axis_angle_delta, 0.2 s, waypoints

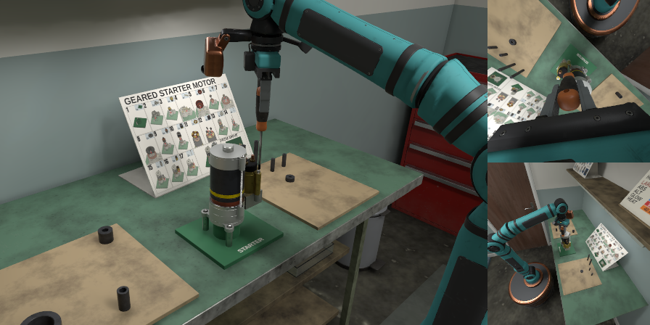R 526 -51 345, 0 -1 -100, -67 74 -1, 31. Base. Camera 8 739 654, 52 -73 -44, -80 -59 4

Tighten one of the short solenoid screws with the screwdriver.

position: 0.1 -0.1 0.1; rotation: 0.01 0.02 1.00 31.0; gripper: 2.2
base: 0.0 0.0 0.0
